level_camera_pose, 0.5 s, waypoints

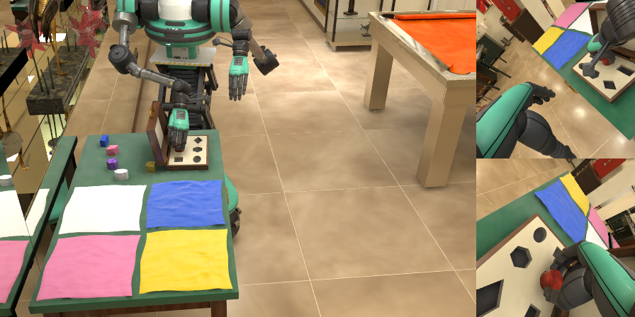R -225 958 1639, -18 98 -4, 13 -2 -99, 30, tips 15 25 124, 21 69 125, 4 70 125, -12 65 122, -27 66 110. L -15 800 1788, 0 100 0, 13 0 99, 96, tips 15 12 123, 21 -106 124, 4 -106 125, -13 -107 122, -28 -104 102. Base. Camera 1806, 0 53 85, 100 0 0
R444740660482598496513498401030t500500500i500500500m500500500r500500500l500500500 L496700697500600500513500599096t500500500i500500500m500500500r500500500l500500500 B500500500

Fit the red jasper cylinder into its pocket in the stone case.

R444741660482598496513498401015t501505499i500495499m500498500
